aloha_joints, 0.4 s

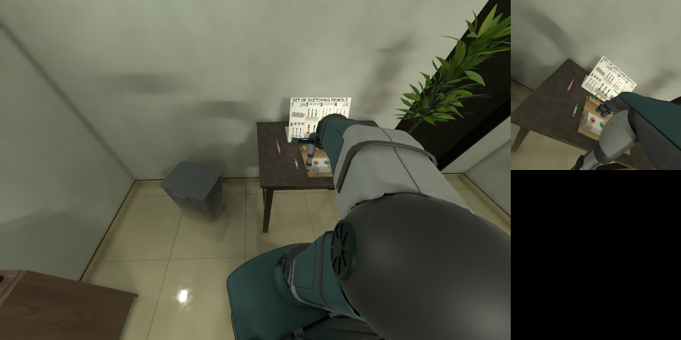R joints 33 -17 133 28 1, 389 -199 272, 0 1 -100, 83 -56 0, 96, tips 15 -12 123, 21 106 124, 4 106 125. Torso joints 529. Base. Camera 14 148 728, 62 -21 -75, -32 -95 0
[0.584, -0.303, 2.315, 0.485, 0.013, 1.00, 0.015, -0.012, 0.123, 0.021, 0.106, 0.124, 0.004, 0.106, 0.125, 0.529, 0.000, 0.000, 0.000]

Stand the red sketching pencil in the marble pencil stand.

[0.586, -0.304, 2.316, 0.484, 0.011, 1.00, 0.015, -0.012, 0.123, 0.021, 0.106, 0.124, 0.004, 0.106, 0.125, 0.529, 0.014, -0.002, -0.240]
